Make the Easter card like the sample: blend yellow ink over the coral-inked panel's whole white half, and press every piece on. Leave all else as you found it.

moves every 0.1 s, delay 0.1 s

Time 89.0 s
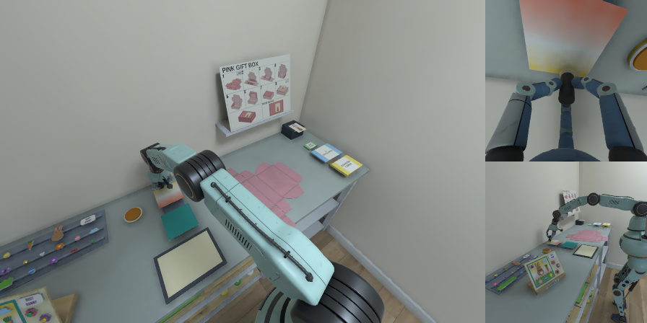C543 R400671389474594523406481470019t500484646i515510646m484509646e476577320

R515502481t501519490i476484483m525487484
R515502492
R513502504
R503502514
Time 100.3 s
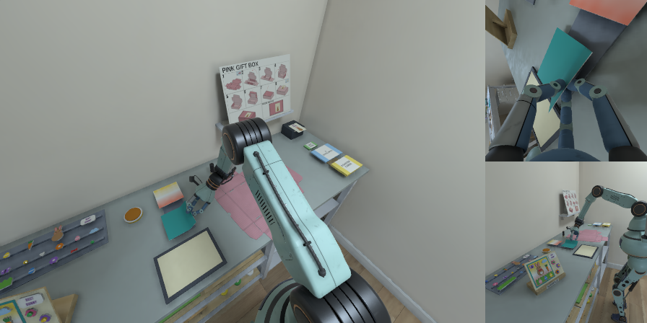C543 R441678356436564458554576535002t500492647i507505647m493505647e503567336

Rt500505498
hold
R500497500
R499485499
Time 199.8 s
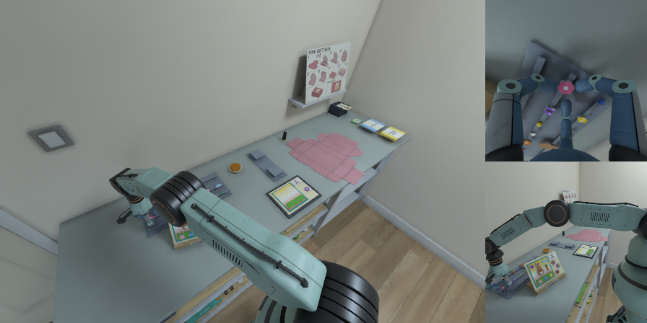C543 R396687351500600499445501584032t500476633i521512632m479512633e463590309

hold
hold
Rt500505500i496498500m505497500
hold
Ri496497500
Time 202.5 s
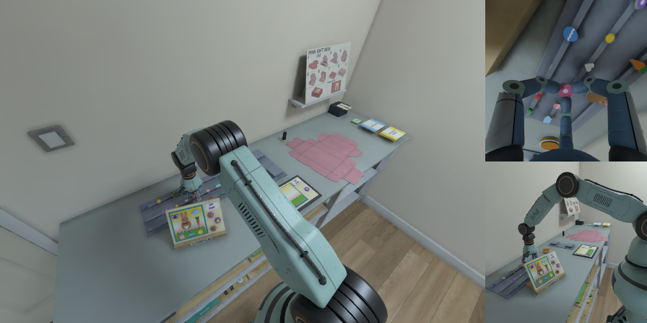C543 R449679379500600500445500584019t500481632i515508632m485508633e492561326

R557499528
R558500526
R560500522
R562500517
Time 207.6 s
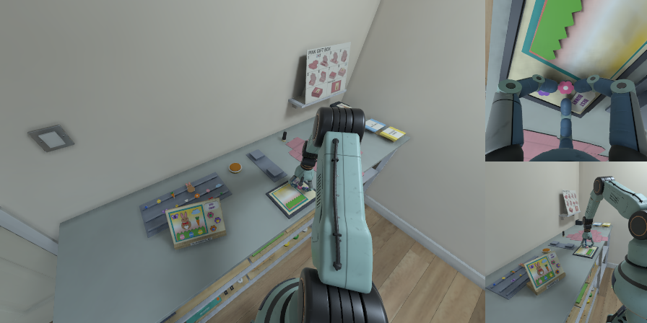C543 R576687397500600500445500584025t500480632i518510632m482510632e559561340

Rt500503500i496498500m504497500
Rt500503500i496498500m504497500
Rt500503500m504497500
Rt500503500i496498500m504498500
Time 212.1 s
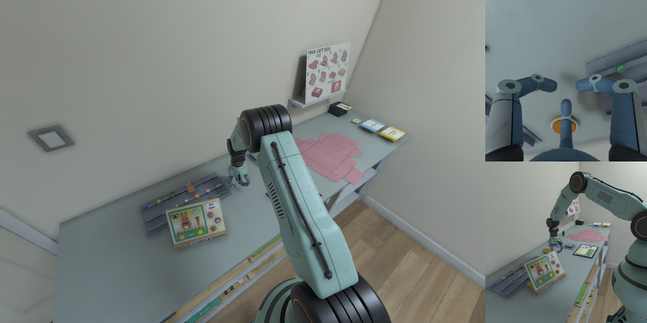C543 R488680394501600499405501530033t500476632i521512632m479513633e510559335

R439499483500486501500
R440499483500486501500
R441499483500487501500
R441500483500487501500
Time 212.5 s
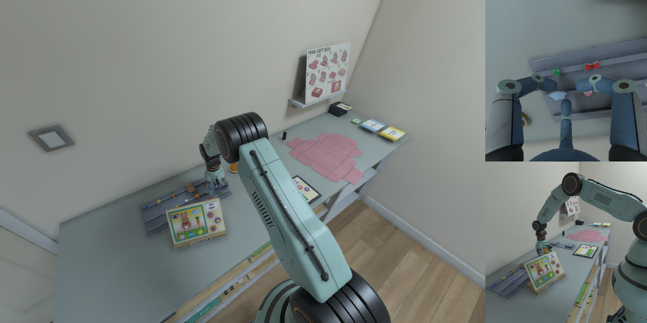C543 R457680386500600500400500507033t500476632i521512632m479513633e496562330

R449500485500488500500
R461500489500491500500
R476499493500495501500
R490500497
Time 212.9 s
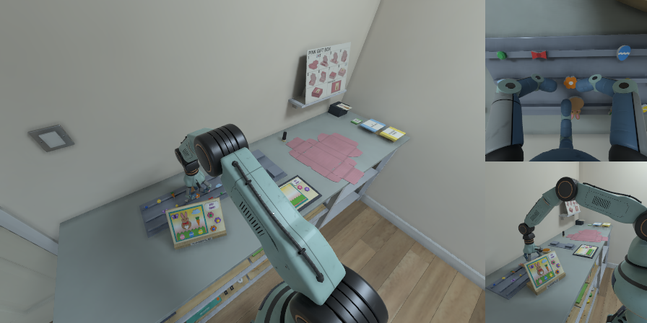C543 R443680381501600500400501495033t500476632i521512632m479512633e487567326

hold
hold
hold
hold
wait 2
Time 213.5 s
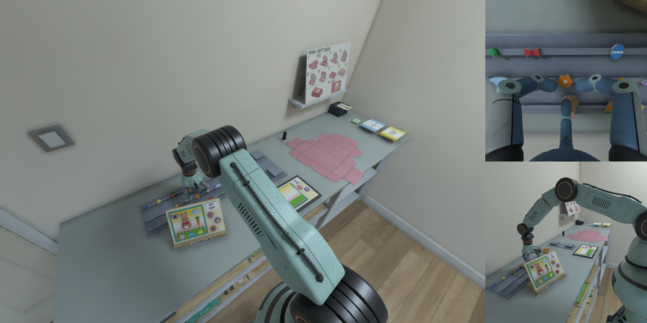C543 R442680381500600500400500495033t500476632i521512632m479512633e487567326

R501508500500499500500
R501516500
R501518501
R500514501
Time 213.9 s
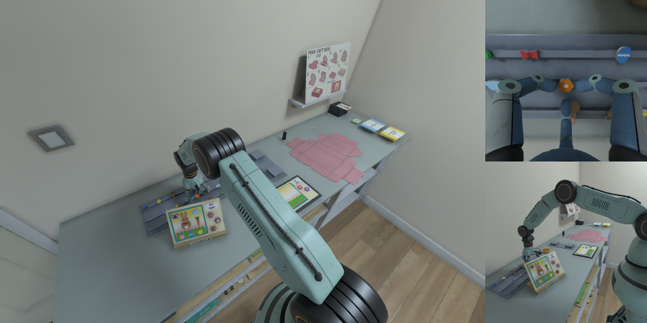C543 R443685382500600499400500494033t500476632i521512632m479512633e486571327

R500507500
hold
hold
Rm501500500
Rt500505500i496498500m505497500
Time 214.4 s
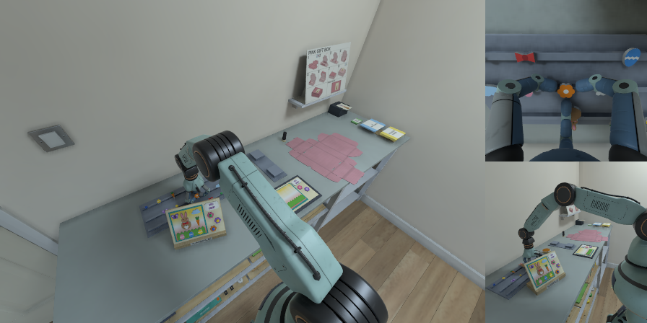C543 R443687382500600500400500494033t500476632i521512632m479512633e486572328

hold
Ri496498500
Rt500503500i496497500m505497499
Rt500503500i496497500m505497499
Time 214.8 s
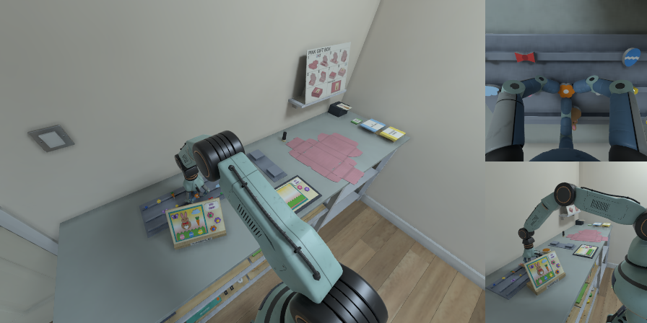C543 R443687382500600500400500494022t500481632i517510632m484509633e486572328

Rt500503500i496497500m502499500
Rt500499500i496498500m499500500
Rt500501499i498499499m503498498
R500501500t500502498i496498497m505497497
Rm506497497
Ri497499498m504498498
R500500500i497498498
R500498500m505497498
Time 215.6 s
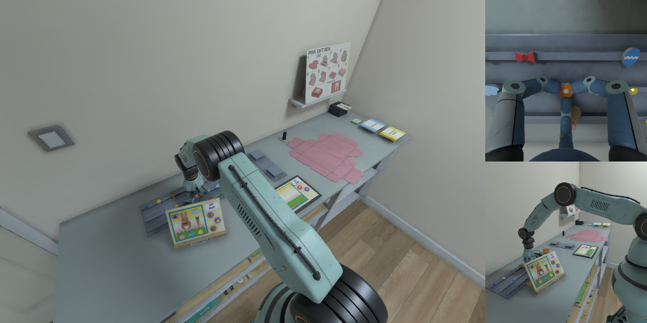C543 R443687382500600500400500494019t500482632i515508633m484509633e486572328

R500496500m505497497
R501493500
R506485501
R514479503
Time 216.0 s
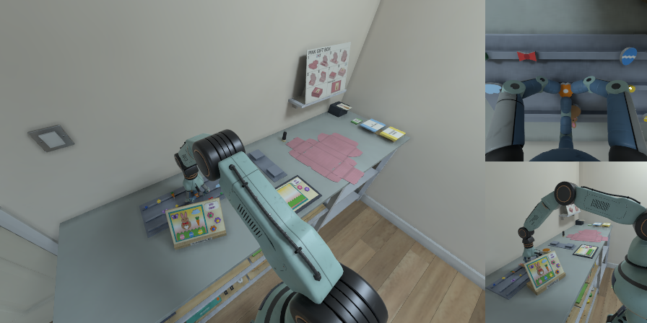C543 R444683382500600500400500494019t500482632i515508633m485509633e487569327

R532484506
R549493509
R559498510i496498498
R561500510i496498497
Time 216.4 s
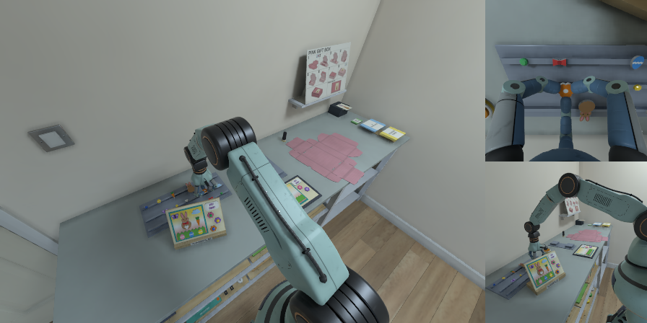C543 R459679385500600500400500494019t500482632i515508633m485509633e497559329

R562500511t500503498
R561500511
R562500511
R561500509
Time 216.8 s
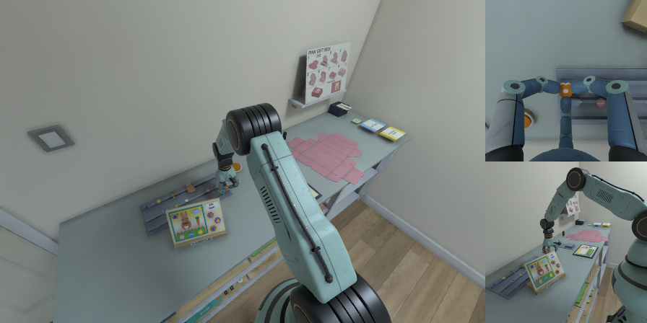C543 R487679389500600500400500494019t500482632i515508633m485509633e512554333

R561499507
R563499505
R563500502
R563501499
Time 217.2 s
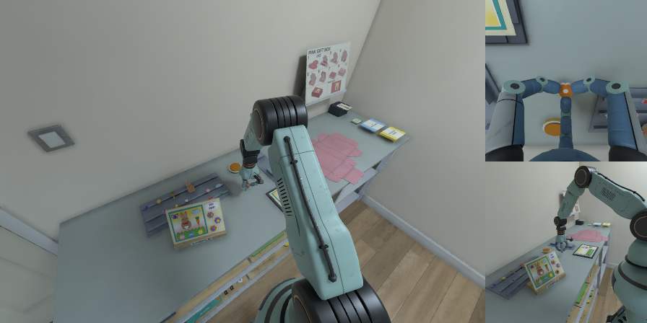C543 R518679392500600500400500494019t500482632i515508633m485509633e526551335

R561500496
R561499493500499499500
R562500492
R562500492
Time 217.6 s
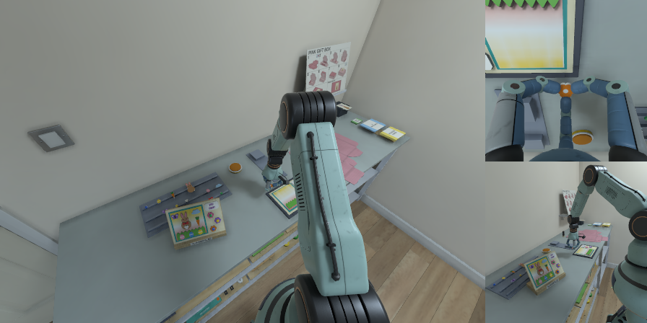C543 R542678390500600500400500494019t500482632i515508632m485509633e541549335

R562500491
R561500491
R561501492
R556502493
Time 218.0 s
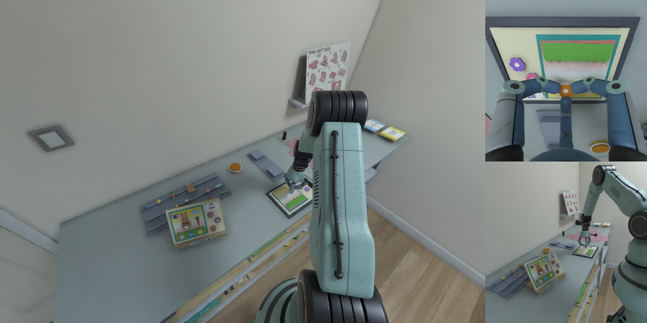C543 R573679386500600500400500494019t500482632i515508632m485509633e556549333

R539510494500500500500
R521516497
R508512499
R501504500i496499498m506497496
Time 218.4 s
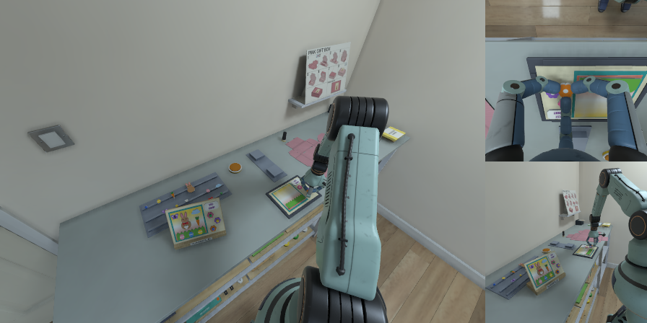C543 R585683384499600500400499494019t500482632i515508632m485509633e564553334

hold
hold
R500500500
hold
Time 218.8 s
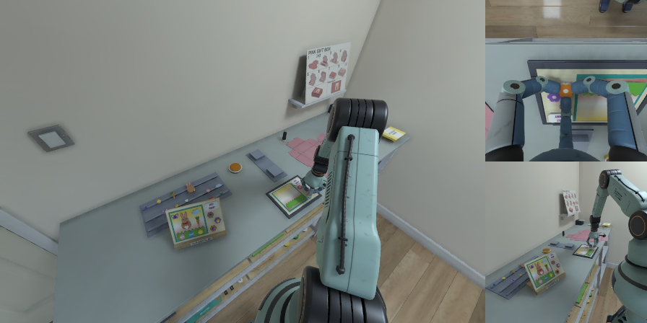C543 R585684384500600500400500494019t500482632i515508633m485509633e563553334

hold
R500506500
R501512499
R501512499
R500509500
